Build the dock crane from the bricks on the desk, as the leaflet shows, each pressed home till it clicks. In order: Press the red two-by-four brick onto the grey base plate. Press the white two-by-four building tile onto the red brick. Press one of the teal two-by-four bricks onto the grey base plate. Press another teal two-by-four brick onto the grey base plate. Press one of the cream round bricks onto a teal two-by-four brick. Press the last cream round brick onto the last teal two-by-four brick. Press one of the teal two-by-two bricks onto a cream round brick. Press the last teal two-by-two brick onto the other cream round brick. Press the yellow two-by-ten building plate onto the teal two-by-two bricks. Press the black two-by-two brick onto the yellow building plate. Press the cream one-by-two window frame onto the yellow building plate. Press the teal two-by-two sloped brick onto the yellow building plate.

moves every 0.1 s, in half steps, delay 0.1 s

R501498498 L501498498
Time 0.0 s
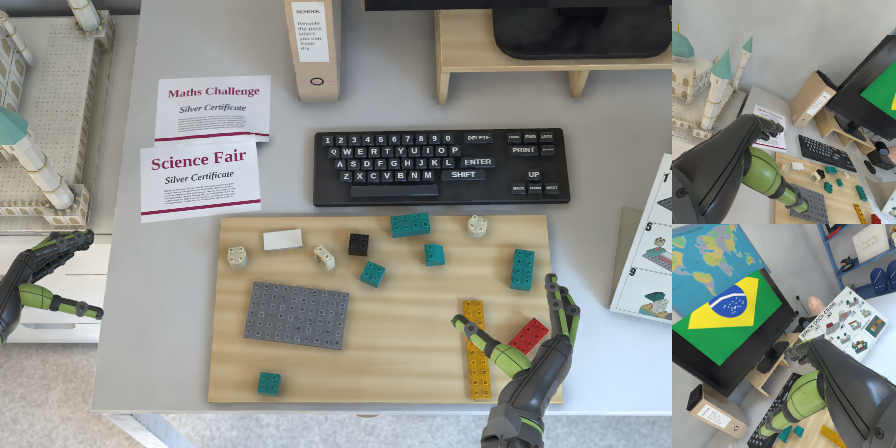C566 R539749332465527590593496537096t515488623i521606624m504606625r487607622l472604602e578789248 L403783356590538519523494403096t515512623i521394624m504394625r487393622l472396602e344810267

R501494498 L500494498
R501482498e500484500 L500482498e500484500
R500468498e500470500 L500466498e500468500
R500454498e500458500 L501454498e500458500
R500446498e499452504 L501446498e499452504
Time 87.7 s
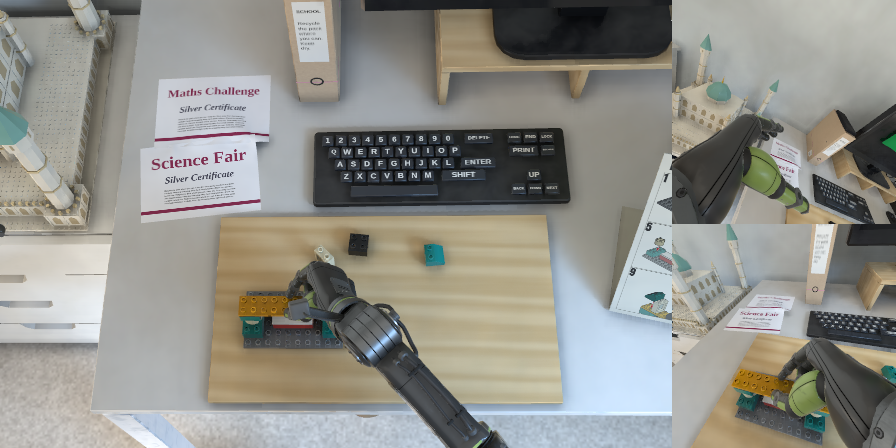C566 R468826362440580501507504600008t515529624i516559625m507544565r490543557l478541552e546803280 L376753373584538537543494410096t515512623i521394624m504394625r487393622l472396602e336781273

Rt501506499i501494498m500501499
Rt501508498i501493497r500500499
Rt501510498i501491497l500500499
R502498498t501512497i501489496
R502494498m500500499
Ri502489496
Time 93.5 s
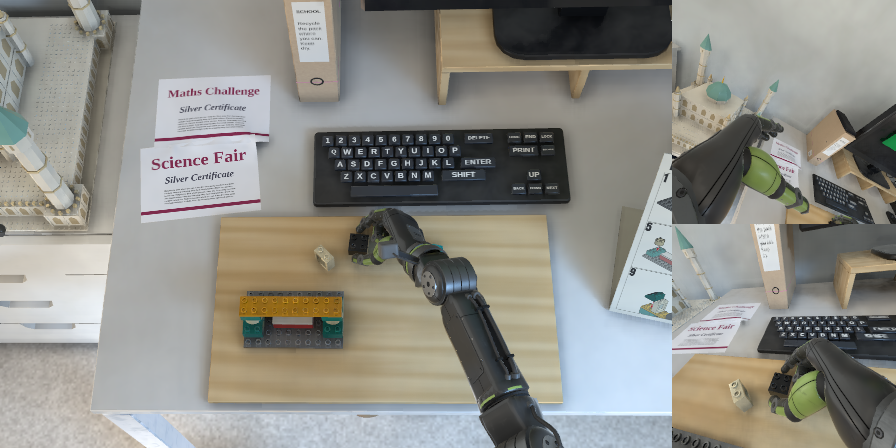C566 R495842392433573509513501599022t515521624i515572625m506543574r490540566l479539560e548796292 L376753373584538537543494410096t515512623i521394624m504394625r487393622l472396602e336781273

Rt500504500i500495500
R500498500t500504500i500495500
Rt500504500i500494500
Rt500504499i500495499
Rt500510498i501490497m500500497r500500497l500500498
Rt501514496i502486495l501500497
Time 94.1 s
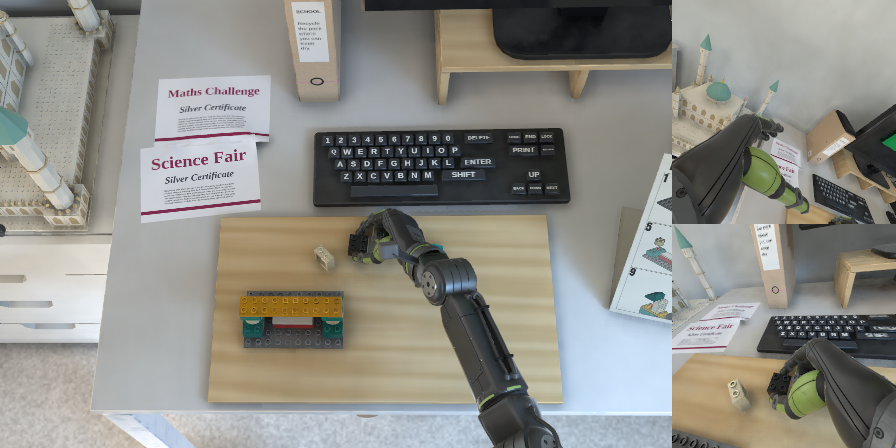C566 R496842392433573509513500599016t515524624i515567626m506543574r490540566l479539560e548796292 L376753373584538537543494410096t515512623i521394624m504394625r487393622l472396602e336781273

Ri502487496m500500497r500500497
R502494498t501516496i502486496m500500497r500500497l501501497
R500476496m500500497r500500497
R498456492m500500497r500500497l500500498
R481440475502498500500m500500497r500500497l500500498
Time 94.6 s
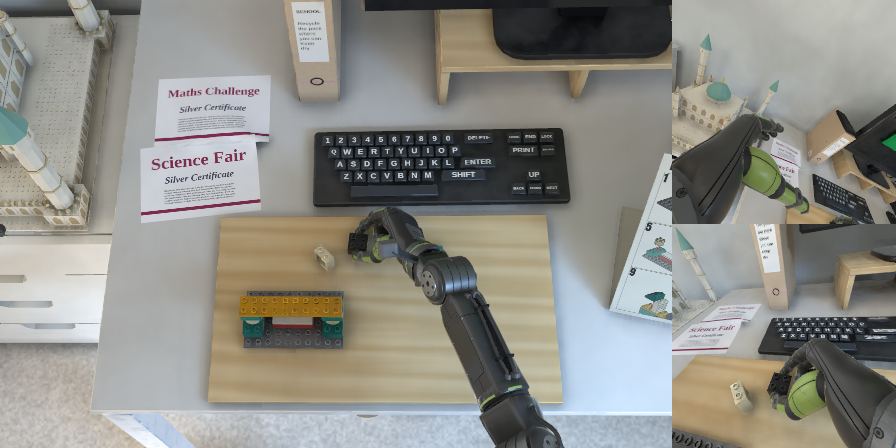C566 R495839392433573509513500599015t515525624i515566625m506544569r491540561l479540555e548796292 L376753373584538537543494410096t515512623i521394624m504394625r487393622l472396602e336781273

R460434456500496500500
R445436439500494500500m500500497r500501498l500501498
R439444433500492502500
R433454427500492502500
R428462425500492500500m500501498r499501499l500501499
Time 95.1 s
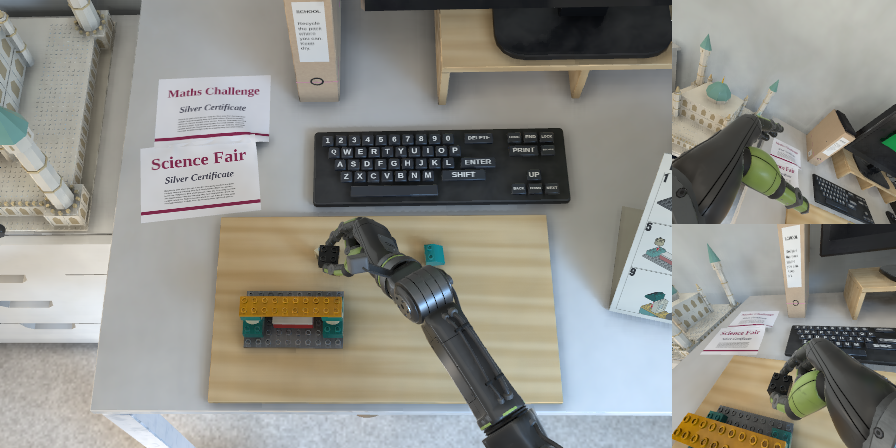C566 R482823378432573506509500600015t515525624i515566625m506544565r491541558l479541552e552797286 L376753373584538537543494410096t515512623i521394624m504394625r487393622l472396602e336781273

R430472425500492500500
R435484429500492500500
R454502448498494500500r500501499
R470514467498496502500
R487514485
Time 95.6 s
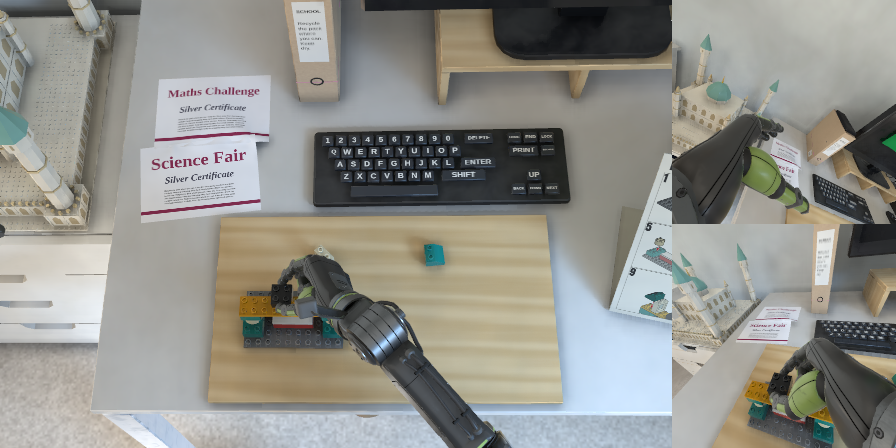C566 R465820362432573502503500600015t515525624i515566625m506545563r490542556l478541552e547802280 L376753373584538537543494410096t515512623i521394624m504394625r487393622l472396602e336781273

hold
hold
hold
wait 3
R504498498
hold
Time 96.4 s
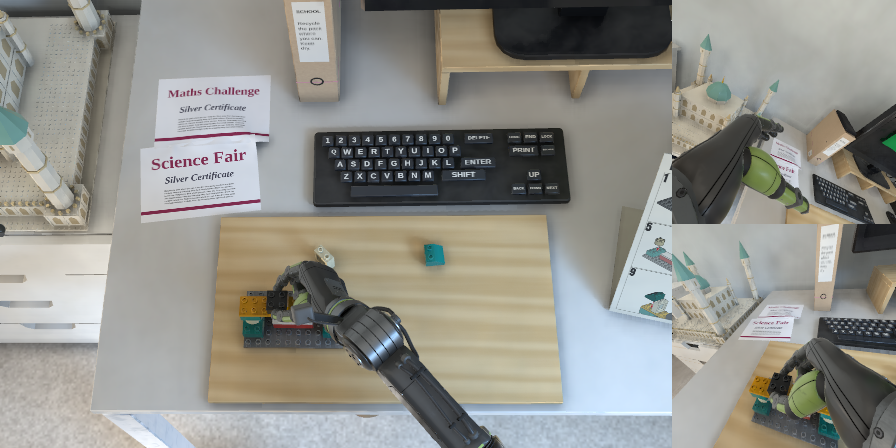C566 R464821361432573501503501600015t515525624i515566625m506545563r490542556l478541551e546803279 L376753373584538537543494410096t515512623i521394624m504394625r487393622l472396602e336781273

hold
hold
R502504500
R502508500
R502510500
R502508498
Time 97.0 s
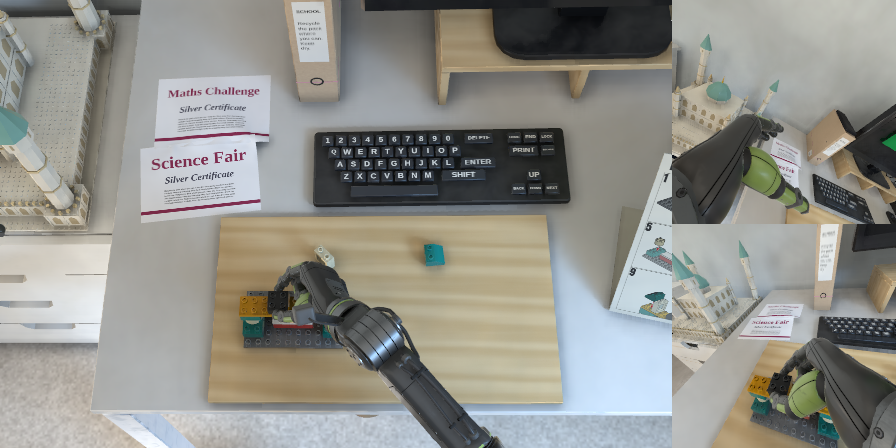C566 R464823361432573501503500600015t515525624i515566625m506545563r490542556l478541551e546803279 L376754373584538537543494410096t515512623i521394624m504394625r487393622l472396602e336781273

R502508498
R502506498
hold
hold
R502498500
R504494500
